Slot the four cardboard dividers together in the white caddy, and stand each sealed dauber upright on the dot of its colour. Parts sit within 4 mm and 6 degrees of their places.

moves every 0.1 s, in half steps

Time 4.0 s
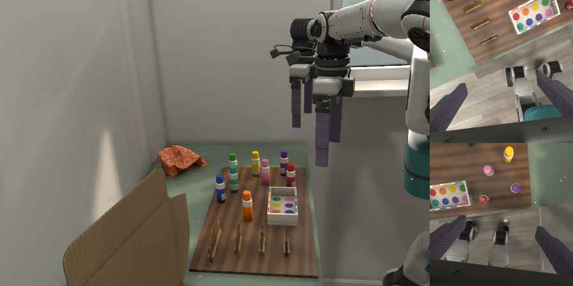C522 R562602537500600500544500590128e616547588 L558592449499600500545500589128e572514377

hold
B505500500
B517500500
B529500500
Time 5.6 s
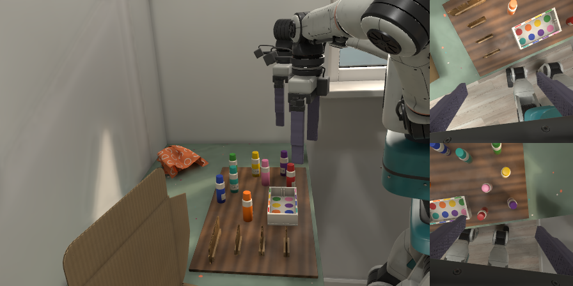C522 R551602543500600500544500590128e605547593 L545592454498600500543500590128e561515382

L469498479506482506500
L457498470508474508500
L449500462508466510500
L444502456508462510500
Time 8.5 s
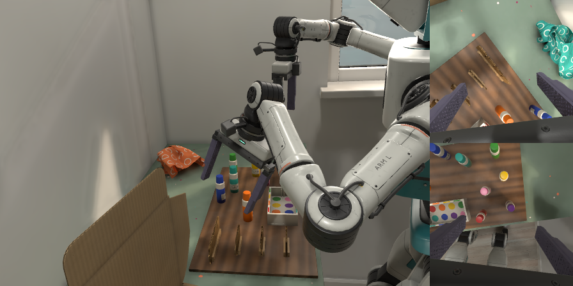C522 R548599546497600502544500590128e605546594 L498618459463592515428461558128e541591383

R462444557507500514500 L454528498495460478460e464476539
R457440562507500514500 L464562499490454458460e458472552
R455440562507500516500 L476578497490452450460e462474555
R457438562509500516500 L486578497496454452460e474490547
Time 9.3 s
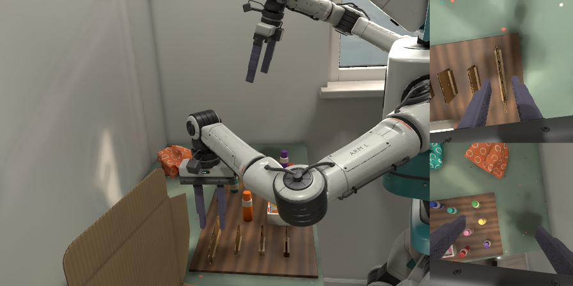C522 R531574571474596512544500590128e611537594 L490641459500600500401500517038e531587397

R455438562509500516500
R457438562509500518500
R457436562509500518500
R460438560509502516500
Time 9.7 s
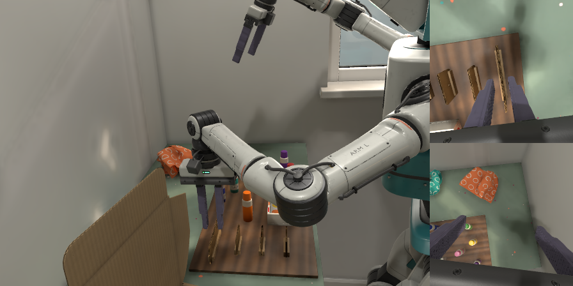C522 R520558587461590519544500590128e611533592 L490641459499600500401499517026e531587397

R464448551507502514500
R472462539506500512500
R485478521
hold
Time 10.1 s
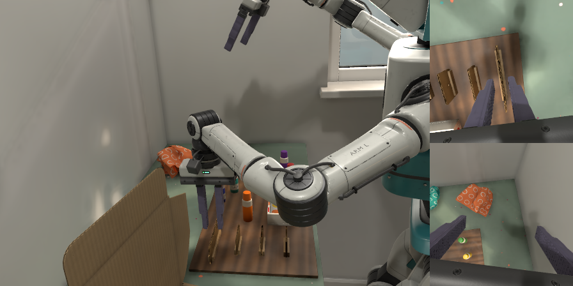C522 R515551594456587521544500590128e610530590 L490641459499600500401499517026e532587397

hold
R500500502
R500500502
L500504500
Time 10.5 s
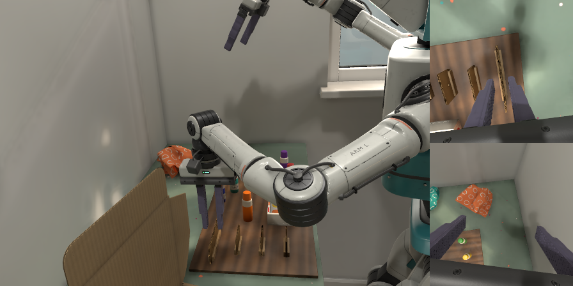C522 R515551594455587522544500590128e610530590 L490641459499600500401499517026e532587397

L500522504
L500542506502498500500
L500546504
L500538500500500500500
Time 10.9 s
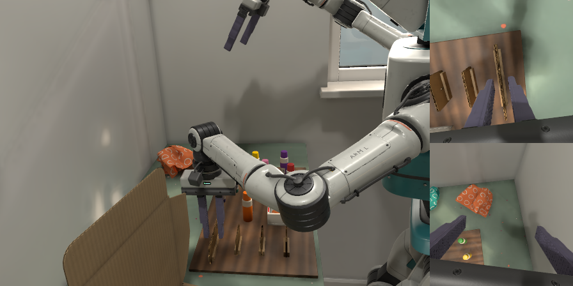C522 R515551594455587522544500590128e610530590 L490649459500600500401500516026e532590397

L500522500
hold
hold
L500500500500500500474
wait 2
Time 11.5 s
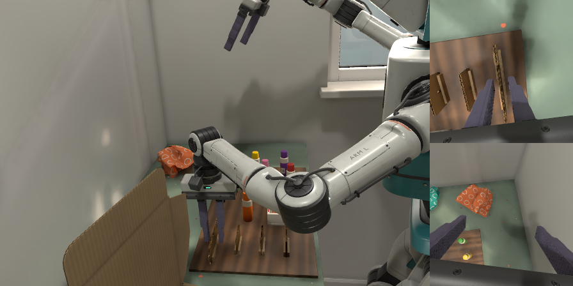C522 R515551594455587522544500590128e610530590 L490651460500600500401500517026e533591397

hold
hold
hold
hold
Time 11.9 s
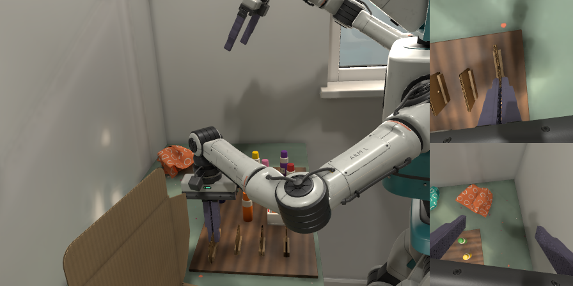C522 R515551594455587522544500590128e610530590 L490651460500600500401500517003e533591397

hold
L500466500
L502432502
L508410506
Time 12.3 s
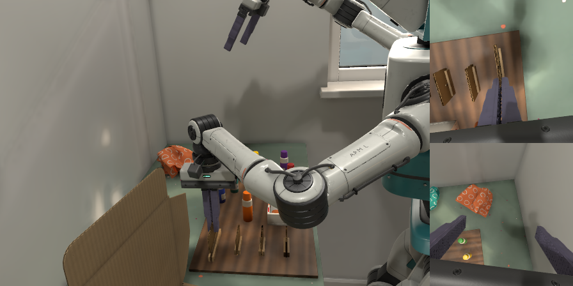C522 R515551594455587522544500590128e610530590 L490644460499600500401499517003e532588397

L518404513e484452505
L541418532e482438505
L564442547e484442509
L580470557e487460514
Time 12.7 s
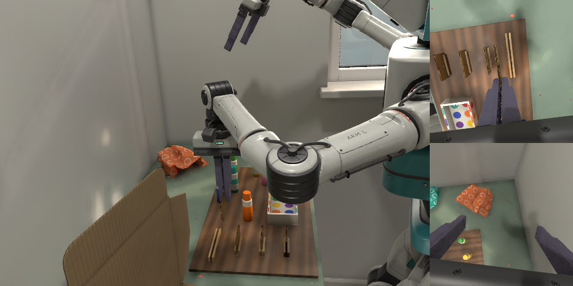C522 R515551594455587522544500590128e610530590 L501625468499600500401499517003e528577399

R500500500 L586490563e487478527
L588500564e486494539
L587504566e486492541
L586512563e486492549
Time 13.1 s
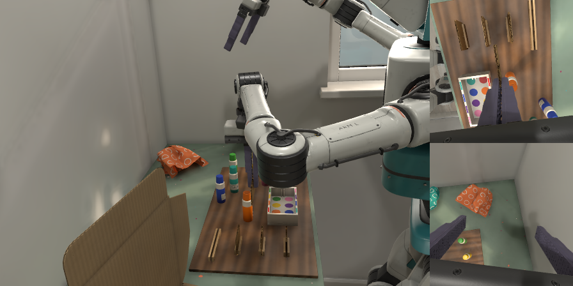C522 R515551594455587522544500590128e610530590 L520625482499600500401499517003e525573406

L584520563
L580536559
L572548553
L553554538
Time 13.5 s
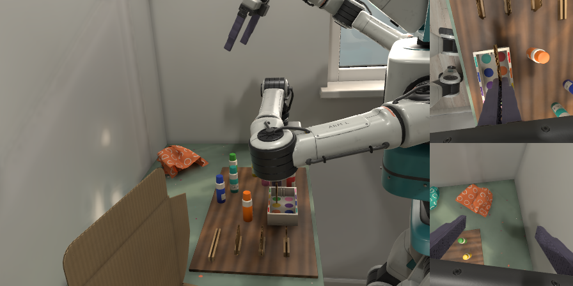C522 R515551594455587522544500590128e609530589 L537634494500600500401500517003e523577419

L531554521
L512534508
hold
L500500500
hold
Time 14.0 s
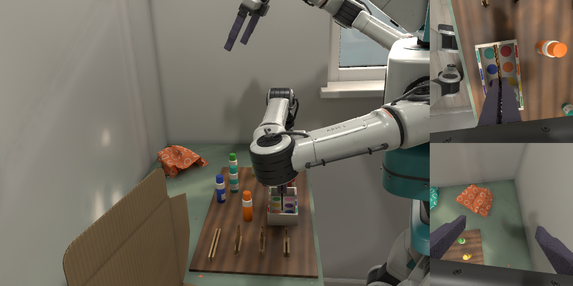C522 R515551594455587522544500590128e610530589 L539640496500600501401500517003e524581422

hold
L500502504
L502506506
L502508506
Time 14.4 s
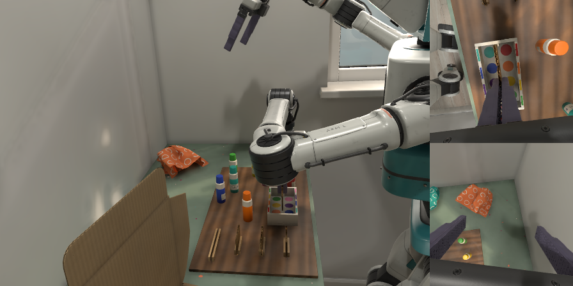C522 R515551594455587522544500590128e610530589 L540641497500600501401500517003e524581423

L500510502
L500512500
L500512498
L500510500
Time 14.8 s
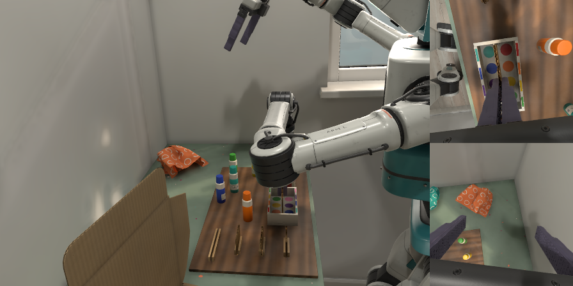C522 R515551594455587522544500590128e610530589 L540643497500600502401500517003e524582422

L500500500
hold
hold
hold
hold
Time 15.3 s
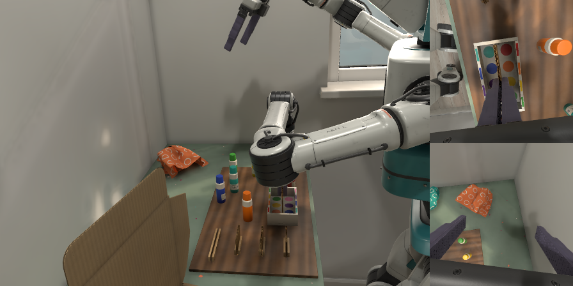C522 R515551594455587522544500590128e610531589 L540643497500600501401500517003e524582423

hold
L500498500
L500494500
L500492500
L500496500
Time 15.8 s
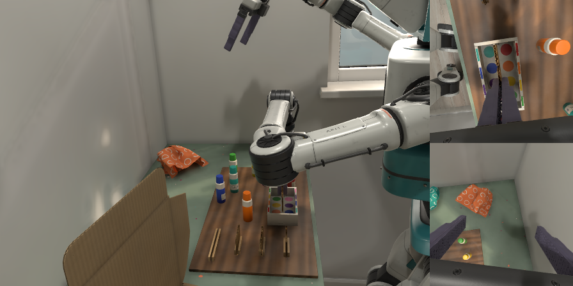C522 R515551594455587522544500590128e610530589 L540642497500600501401500517003e524582423

L500502500
L500508500
L500512500
L500512500
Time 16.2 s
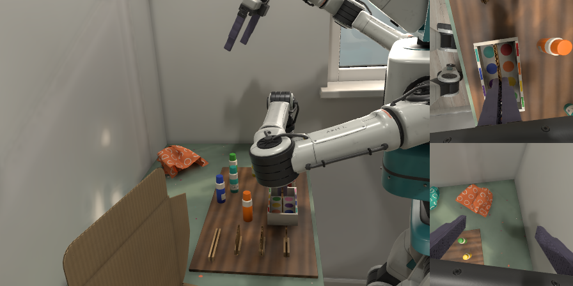C522 R515551594455587522544500590128e610530589 L540643497500600501401500517003e524582423

L500500500
hold
hold
hold
hold
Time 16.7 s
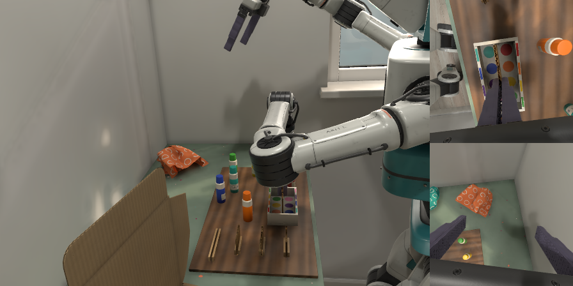C522 R515551594455587522544500590128e610531589 L540643497500600501401500517003e524582423

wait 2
L500496500
L500492500
hold
L500500500
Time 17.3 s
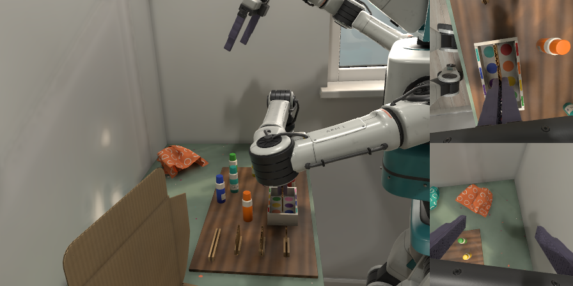C522 R515551594455587522544500590128e610530589 L540642497500600501401500517003e524582423

L500506500
L500512500
L500512500
L500500500
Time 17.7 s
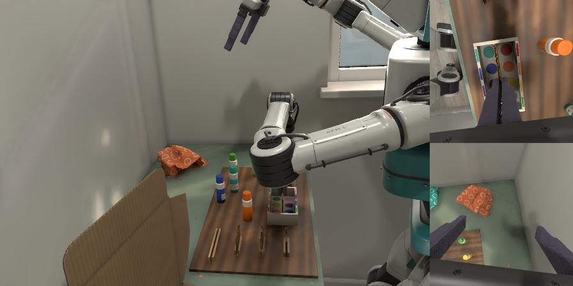C522 R515551594455587522544500590128e609530589 L540643497500600501401500517003e524582422

hold
hold
hold
hold
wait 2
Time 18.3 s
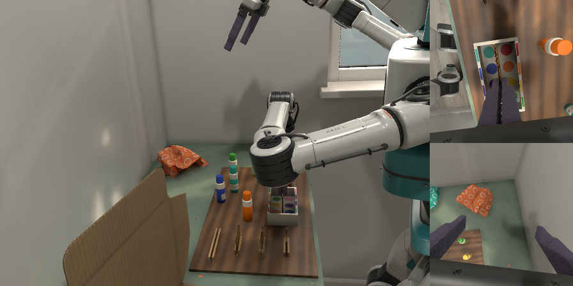C522 R515551594455587522544500590128e610530589 L540643497500600501401500517003e524582423

L500496500
L500494500
hold
hold
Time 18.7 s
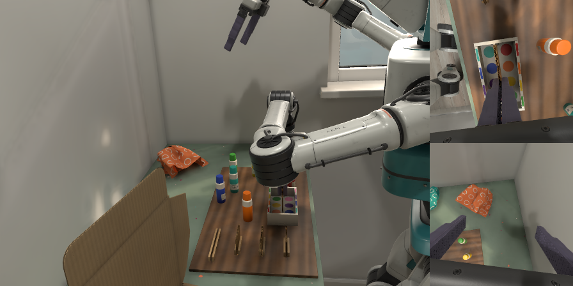C522 R515551594455587522544500590128e610530589 L540642497500600501401500517003e524582423

L500504500
L500508500
L500512500
L500512500
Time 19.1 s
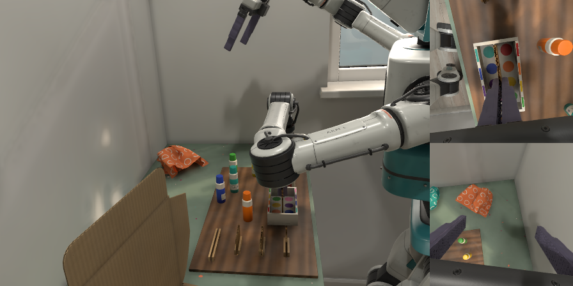C522 R515551593455587522544500590128e609530589 L540643497500600502401500517003e524582422

L500500500
hold
hold
hold
hold
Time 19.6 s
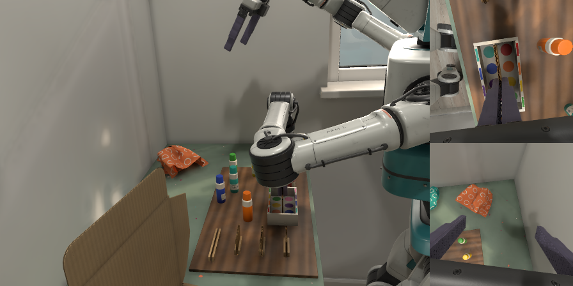C522 R515551594455587522544500590128e610531589 L540643497500600501401500517003e524582423

hold
L500494500
L500488498498500500500
L500490498494500500500
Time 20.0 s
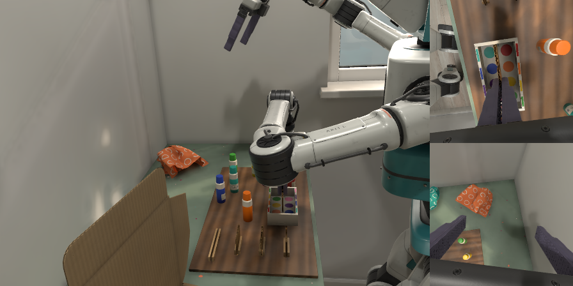C522 R515551594455587522544500590128e610530589 L540642497500600500401500517003e524582423

L500494500492500502500
L500496500494500502500
hold
hold
hold
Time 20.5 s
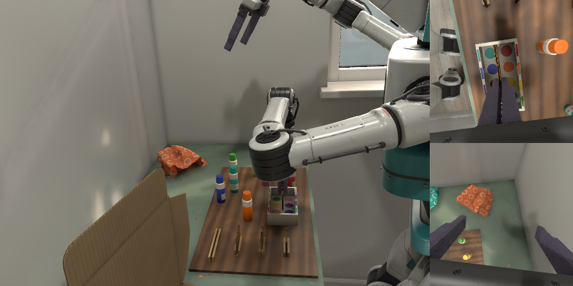C522 R515551594455587522544500590128e610530589 L540641497499600496401500517003e524581426

L498504500
L500508500
L500510500
L500510500
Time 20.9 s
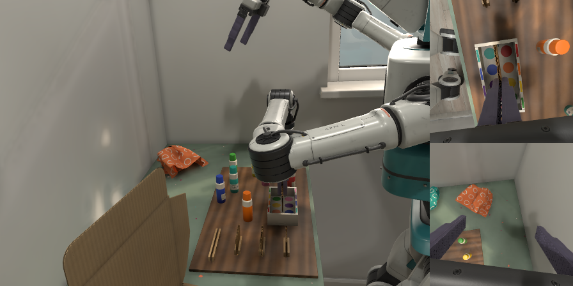C522 R515551594455587522544500590128e610530589 L540642497499600496401500517003e524581426

L500512500
L500512500
L500510500
L500510500
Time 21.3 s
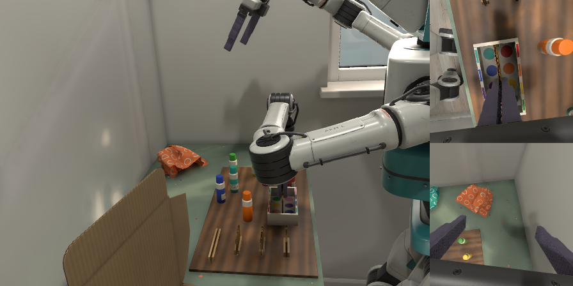C522 R515551594455587522544500590128e610530589 L540645497499600496401500517003e524583426

L500512500
L500512500
L500512500
L500512500
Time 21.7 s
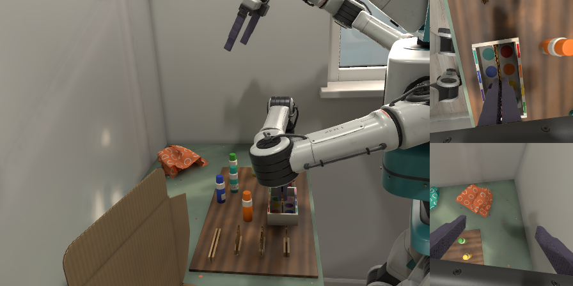C522 R515551594455587522544500590128e610530589 L540647497499600496401500517003e524584425

L500510500
L500510500
L500508500
L500504500
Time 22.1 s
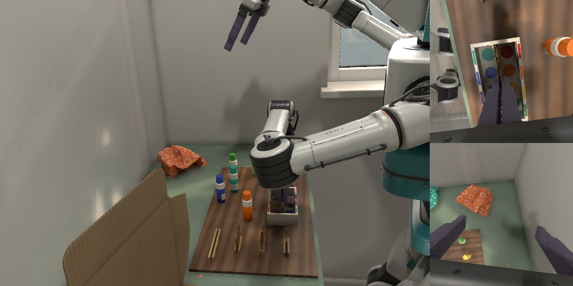C522 R515551594455587522544500590128e610530589 L540649497499600496401500517003e525585425

hold
hold
L500500498500500500511
L500496498
L500468500
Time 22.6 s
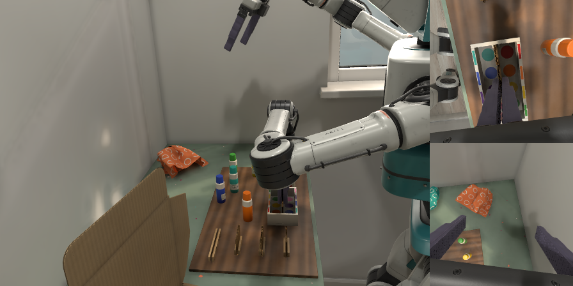C522 R515551594455587522544500590128e610530589 L540649496499600496401500517004e525585425

L498438500500500500522
L486424487
L471426467500500498500
L454454442502500498500
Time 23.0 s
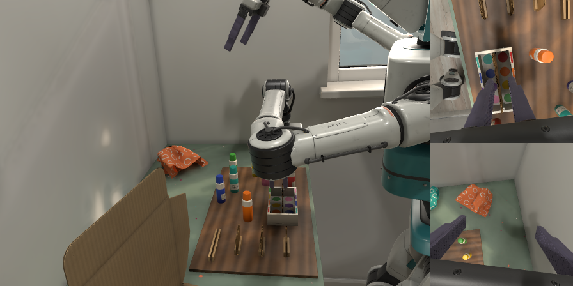C522 R515551594455587522544500590128e610530589 L535633492500600497401500517026e523578422

L441486426
L435500417
L433500417502500500500
L433504417
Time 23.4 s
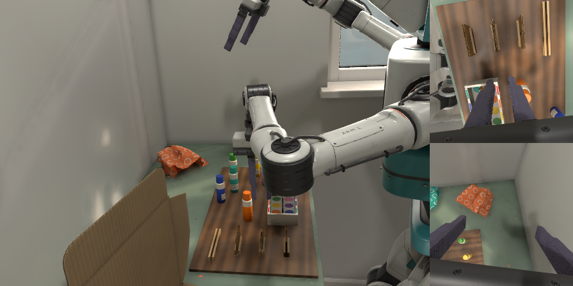C522 R515551594455587522544500590128e610531589 L521632473500600499401500517026e527575402

L433510417502500500500
L433516417
L437524423502500500500
L452534440
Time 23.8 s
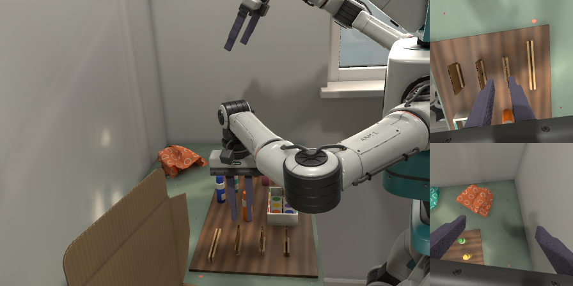C522 R515551594455587522544500590128e610531589 L507637456500600500401500517026e534575387

L468538461
L483526481
L494508494
hold
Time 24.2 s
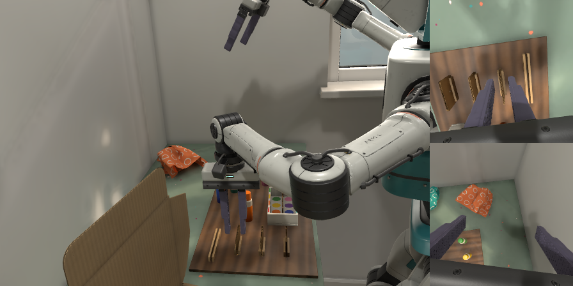C522 R515551594455587522544500590128e610530589 L504641452500600500401500517026e536576384

hold
L502522500
L504544500
L502546500
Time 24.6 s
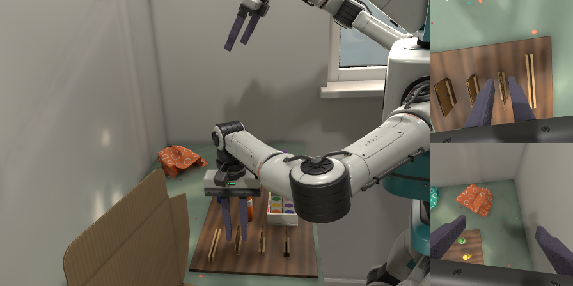C522 R515551594455587522544500590128e610530589 L504647452500600500401500517026e536577384

L500536500
L500522500
hold
hold
L500498502500500500474
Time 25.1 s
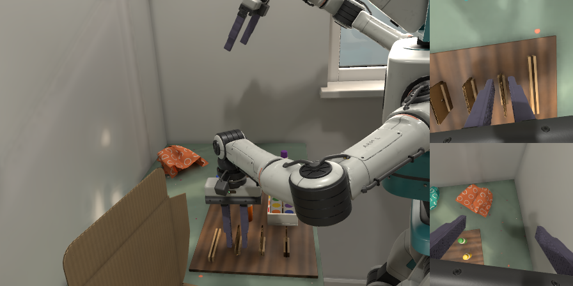C522 R515551594455587522544500590128e610530589 L504651452500600500401500517026e536579384

hold
hold
hold
hold
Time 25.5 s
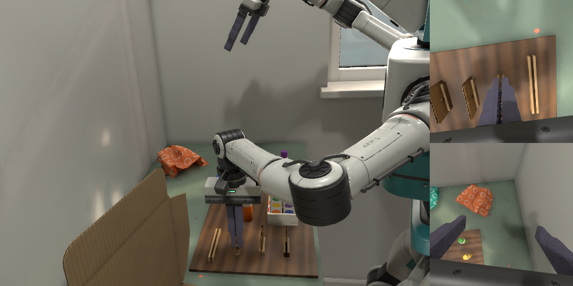C522 R515551594455587522544500590128e610530589 L504651453500600500401500517003e536579384

hold
L500472500
L502442502500502500500
L510428512500516500500e490472510
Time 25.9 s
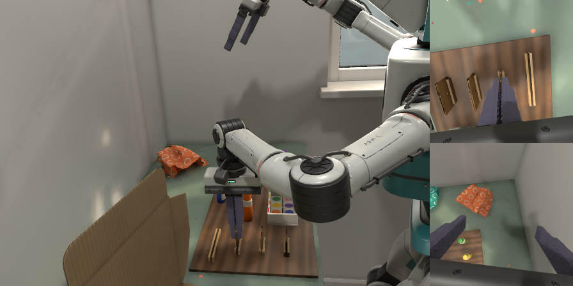C522 R515551594455587522544500590128e609530589 L505643453500600500402500519003e536577384

L517430529500534500500
L528444549500548498500
L537464564498554498500
L541478570500556500500
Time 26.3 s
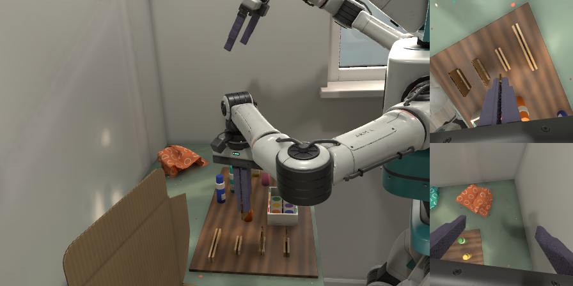C522 R515551594455587522544500590128e610530589 L510632462500600500413500549003e531574391

L543486572500558500500
L543490574500558500500
L543494574502558498500
L545500572502558498500
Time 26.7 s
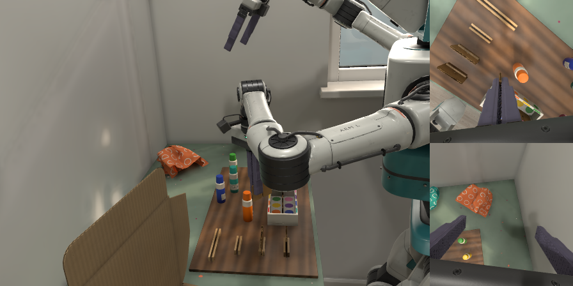C522 R515551594455587522544500590128e609530589 L520630479500600500442500582003e526574404

L545502572502558498500
L543504574502558500500
L543506574502556500500
L543508574500556500500
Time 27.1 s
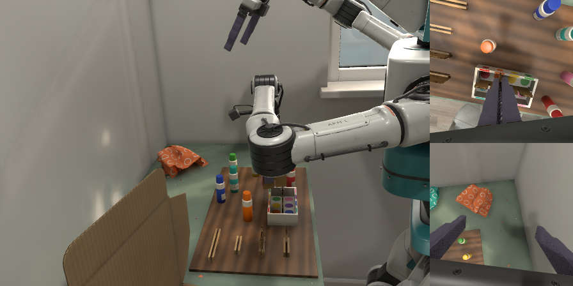C522 R515551594455587522544500590128e609530589 L530631495500600500483500599003e523575420

L541512568500554500500
L530520551502542500500
L519526531502526500500
L508520512500512500500
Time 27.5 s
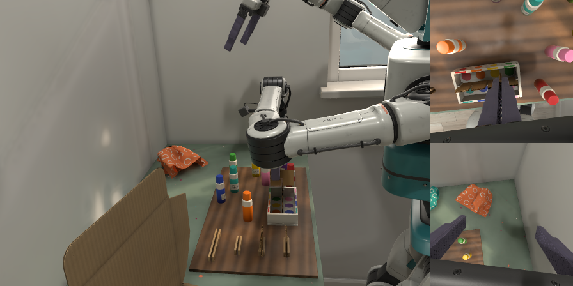C522 R515551594455587522544500590128e610530589 L536635506500600499515501599003e523577433

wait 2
L500500500
hold
L500502500
L498506498
